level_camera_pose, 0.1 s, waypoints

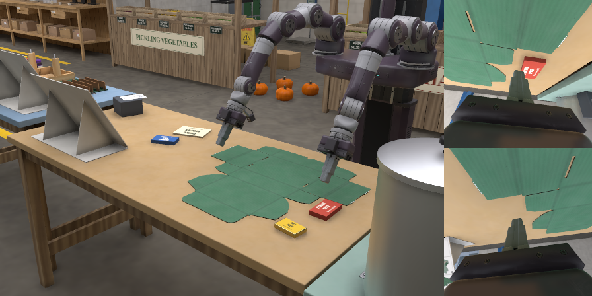R -8 585 1559, -40 84 -37, 71 3 -71, 0. L 307 588 1256, -36 84 -40, 73 -1 -69, 0. Base. Camera 662, 0 36 93, 100 0 0
R498646640460584463571503429000 L577647564464584460573499431000 B500500500

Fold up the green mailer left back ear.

L576647564464584460573498431000
